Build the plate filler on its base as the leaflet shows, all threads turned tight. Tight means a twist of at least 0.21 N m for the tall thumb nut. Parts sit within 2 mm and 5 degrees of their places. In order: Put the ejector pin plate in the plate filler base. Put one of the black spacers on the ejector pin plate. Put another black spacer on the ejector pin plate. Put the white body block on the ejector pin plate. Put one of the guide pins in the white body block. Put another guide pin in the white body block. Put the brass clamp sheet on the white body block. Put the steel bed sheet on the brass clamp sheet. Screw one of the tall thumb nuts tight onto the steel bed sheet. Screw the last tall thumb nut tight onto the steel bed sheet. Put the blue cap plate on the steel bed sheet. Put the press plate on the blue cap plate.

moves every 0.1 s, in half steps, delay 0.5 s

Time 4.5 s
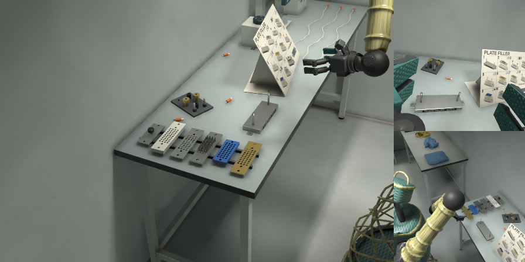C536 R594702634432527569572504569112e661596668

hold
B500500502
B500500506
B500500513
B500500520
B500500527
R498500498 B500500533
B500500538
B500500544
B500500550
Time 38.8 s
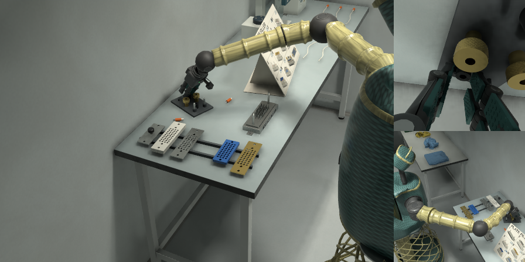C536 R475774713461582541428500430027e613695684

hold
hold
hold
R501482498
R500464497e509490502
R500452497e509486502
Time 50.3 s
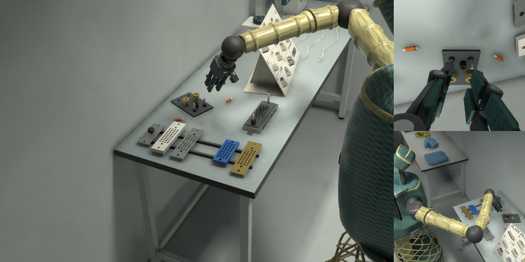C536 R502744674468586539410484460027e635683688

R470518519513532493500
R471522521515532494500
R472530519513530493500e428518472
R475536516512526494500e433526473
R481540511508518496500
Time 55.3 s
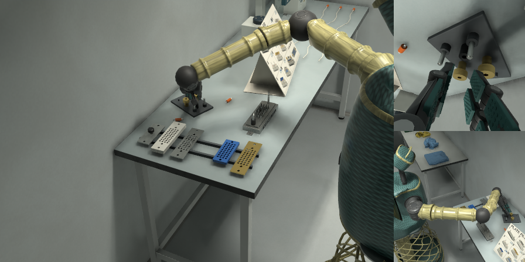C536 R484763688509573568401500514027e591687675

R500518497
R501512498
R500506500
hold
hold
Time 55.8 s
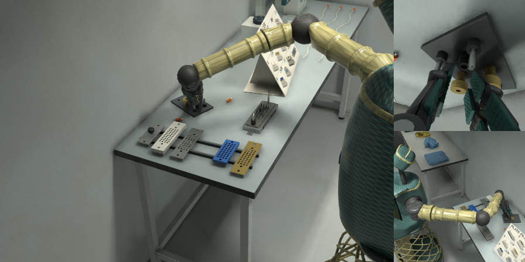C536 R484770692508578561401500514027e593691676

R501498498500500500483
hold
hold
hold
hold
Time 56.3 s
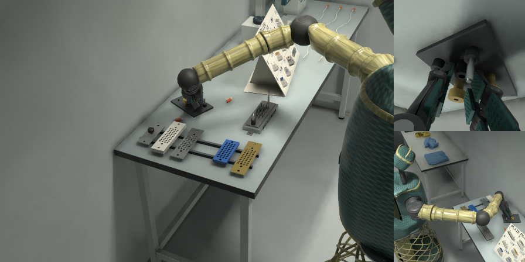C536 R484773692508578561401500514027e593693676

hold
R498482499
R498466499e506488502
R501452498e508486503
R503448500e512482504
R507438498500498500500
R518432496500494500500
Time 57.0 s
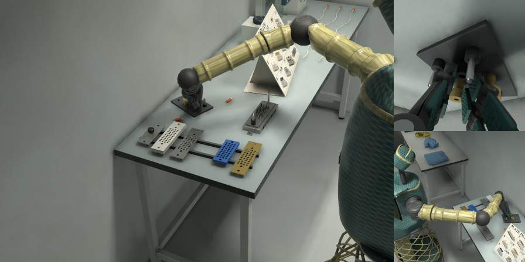C536 R484773692508579561401500514019e593692676

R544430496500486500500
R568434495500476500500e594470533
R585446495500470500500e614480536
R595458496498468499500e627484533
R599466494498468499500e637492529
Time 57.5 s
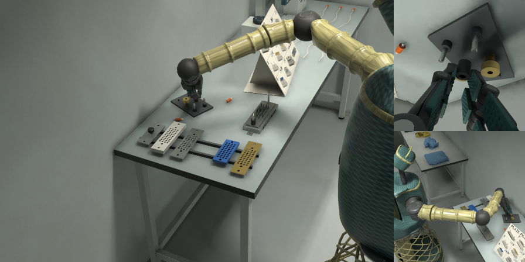C536 R485761691508579561401500513020e596687677

R600472492498466499500e642504523
R603480492500464500500e644510514
R605486493500464500500e652522507
R605492493500464500500
R605498493498464499500
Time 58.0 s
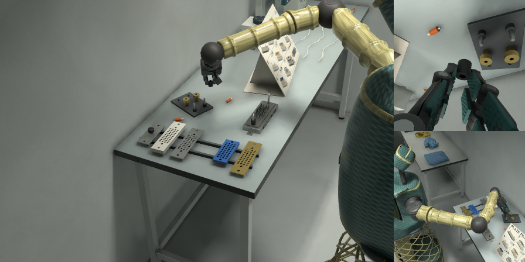C536 R503745690494578562400499490019e621679685

R605504493498464499500
R603510492500464497500
R595520493500466500500
R579528493500472500500
R552534495500482500500
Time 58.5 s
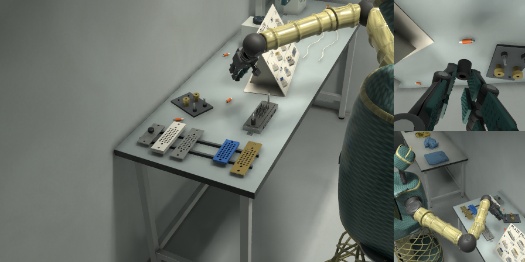C536 R534740688472578555411499455019e670685688

R525536497500492500500
R508530499498496499500
R504518498
hold
hold
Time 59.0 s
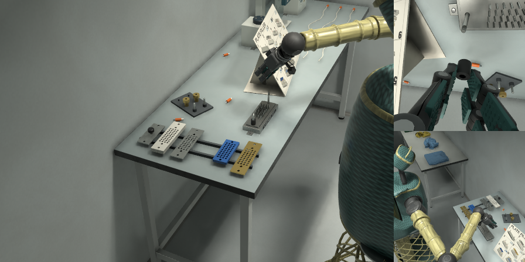C536 R557744687458578545427500432019e700695680

R498500499
hold
R498498499
R498498499
hold
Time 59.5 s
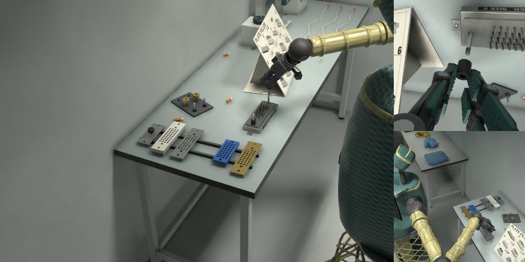C536 R561750686456579543430499429019e706698677

hold
hold
hold
R500504497
R500508497
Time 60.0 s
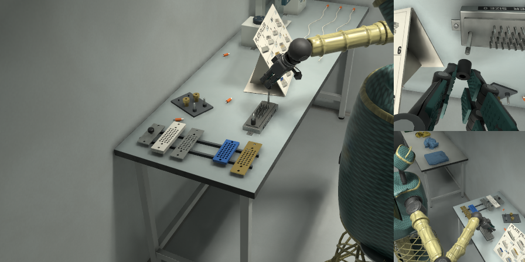C536 R561750686456579543430499429019e705698677

R500510497
R498510499
R500510500
R501510498
R501508498
R498506499
R498506499
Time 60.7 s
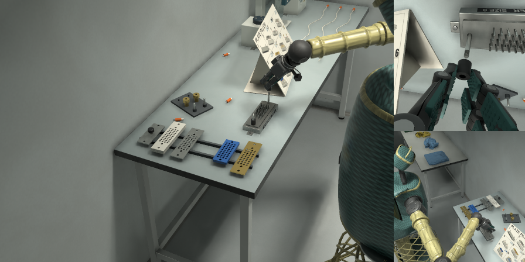C536 R561752686456579543430500429019e705698677

R501506498
R501506498
R498506499
R498508499
R501508498
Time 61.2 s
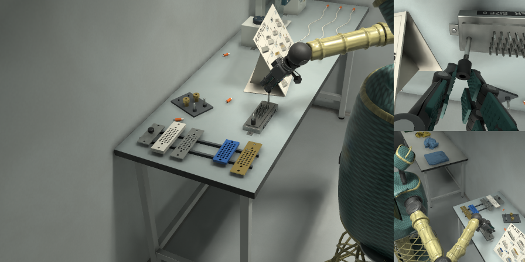C536 R561755686456579543430499429019e705698677

R501508498
R498506499
R498504499
R500502500
hold
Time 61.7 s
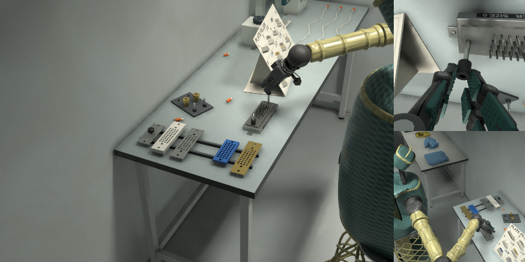C536 R561757686456579543430500429019e705698678

hold
hold
R498500499
hold
hold
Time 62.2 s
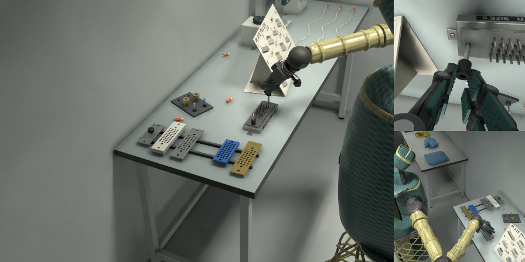C536 R561759686456579543430499429019e705698678

R500498497
R501498496
R501500498
hold
R500504500
R500508500501502498500
R498510499
R500510497500500500500
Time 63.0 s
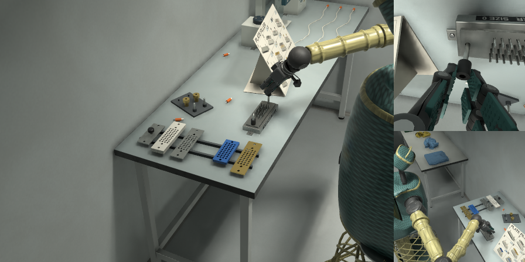C536 R561759686456579543430500429019e705698678

R501510498
R501510498
R500512500
R498512499
R500512497
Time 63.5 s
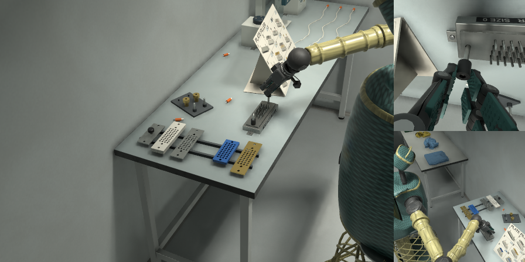C536 R561760686457579544429500429019e704698678

R501510498
R500508500
R500510500
R498510499
R500510497
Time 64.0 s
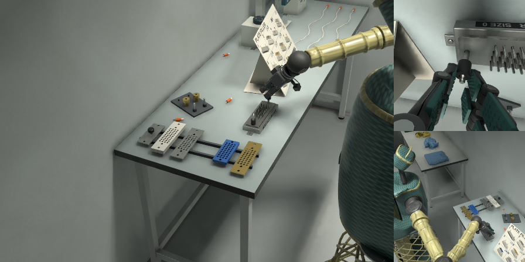C536 R561763686456579543429500429019e703698678

R501510498
R501510498
hold
R500504500
hold
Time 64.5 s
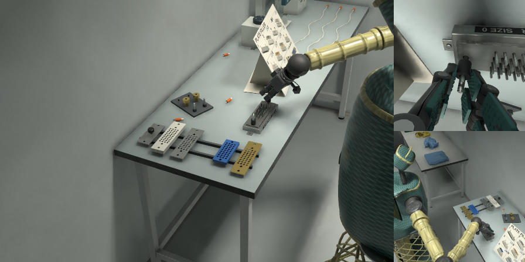C536 R561767686456579543429500429019e703698678

R500502497
hold
hold
R500500500
hold
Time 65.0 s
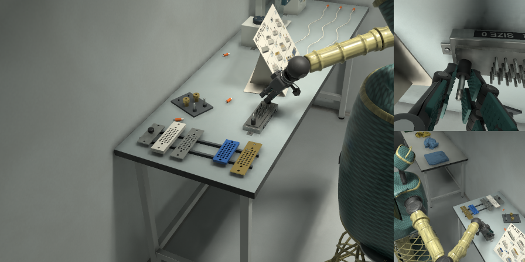C536 R561769686456579543429500429019e703698679

R500500500500500500510
R500500500500500500508
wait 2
R500496497
R500484497
R498466499
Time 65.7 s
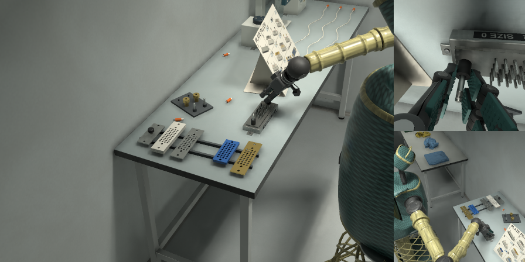C536 R561769686456579543429500429019e702698679

R498444499
R497430498501498498500
R486428492502494497500
R473438486505488494539
R458452479506478489500
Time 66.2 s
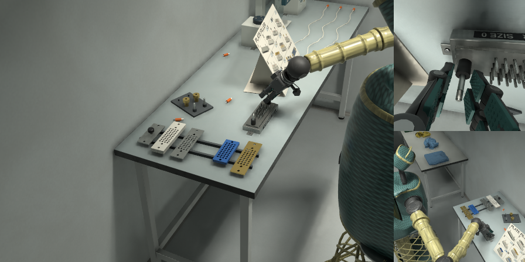C536 R561768686456579543429500429027e703698678

R447466474508472486500
R442474470510470485500
R441482469510470485500e429478523
R438488469510468485500
R438494469510468485500
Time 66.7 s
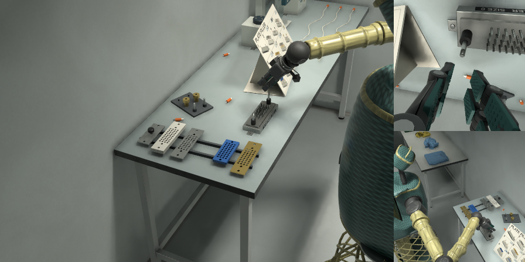C536 R558751685456579543433503426032e702696679

R439494467508468486500
R439496467508468486500
R435496467510468485500
R429496464510468485500
R418496459508470486500e399472505
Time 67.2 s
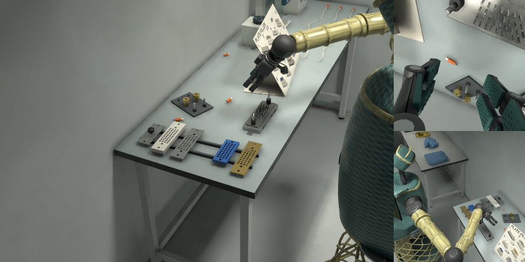C536 R543745677456582537458517411066e684690685

R412496454507476488500e388474501
R406498452505482491500e384474495
R406500452502488494500e392476492
R412504454501484493500e400482488
R419506457499476489500e410486485
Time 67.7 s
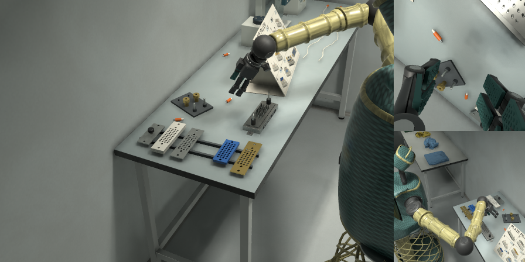C536 R523744667459586530493530405066e656680688

R432508464498472486500e421490484
R441510469497470485500
R448508472497468485500
R451508475498468483500
R453510476500468484500
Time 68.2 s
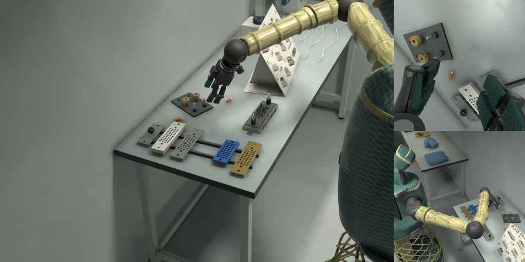C536 R500744656461588527510533406066e632675687

R454512474500468484500e439506480
R456510475498468483500e436512478
R456510475498468483500
R453512476498468483500
R454514474498468483500
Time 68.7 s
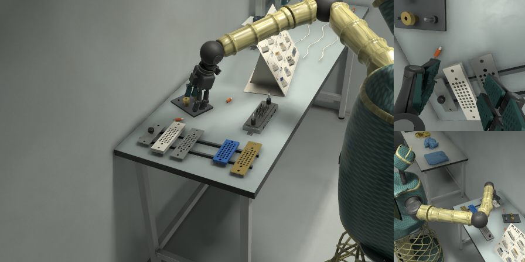C536 R483747647470594514541527413066e612672681

R454518474500468484500
R454524477500468484500e432520464
R459534478500470484500e436530465
R462542480498474486500
R474544485499482492500
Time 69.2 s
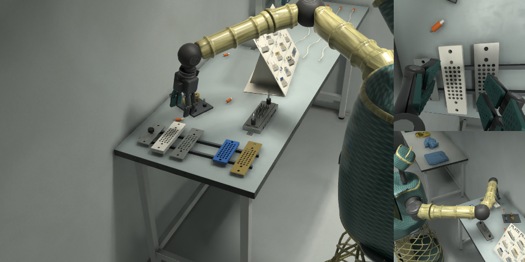C536 R471750641483598505569516429066e594673675

R485540490501490496500
R495532496501496498500
R498520499500498500500
R500508500
hold
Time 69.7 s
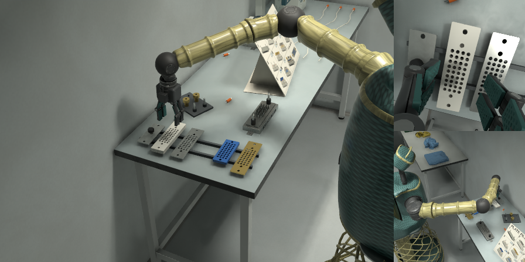C536 R459758635497600500588503452066e575679665

hold
hold
hold
R498512499e496512499
R498526499e496518499
